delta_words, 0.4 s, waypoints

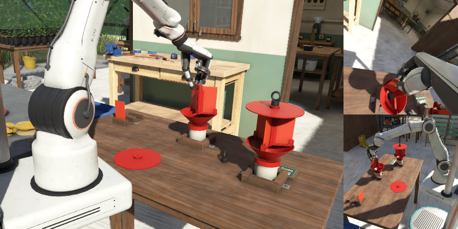R 106 287 1311, 6 100 1, 87 -6 48, 2, tips 21 54 177, 34 78 177, 9 76 178, -14 61 80, -31 59 72. Base. Camera 1392, 1 31 95, 100 -4 0

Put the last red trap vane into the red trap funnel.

R up 7 away 1 tipaway 0 open 23t500489500i500512500m500514500r500496507l501498507 B500500500
